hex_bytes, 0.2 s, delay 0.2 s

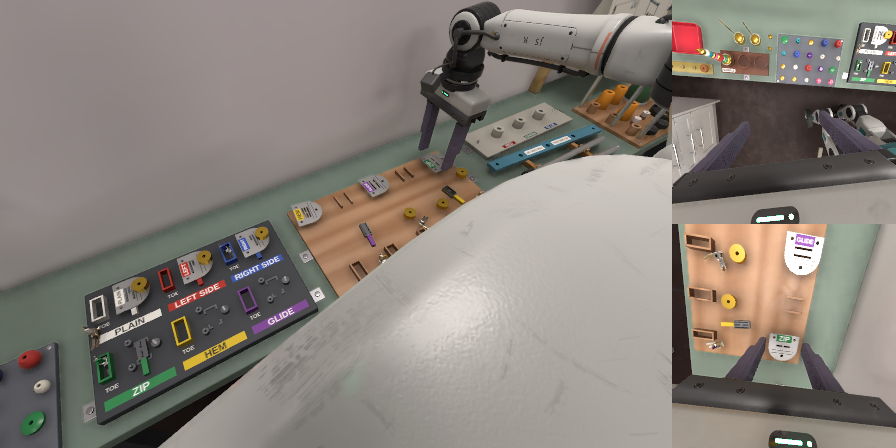R 222 475 567, 0 100 0, -50 0 87, 67. L -505 207 -144, 0 100 0, 74 0 67, 128. Base. Head -42 52. Camera 511, 0 79 61, 100 0 0

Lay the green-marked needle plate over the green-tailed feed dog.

80280182E8008008007A4800800800800800800000800800800800800
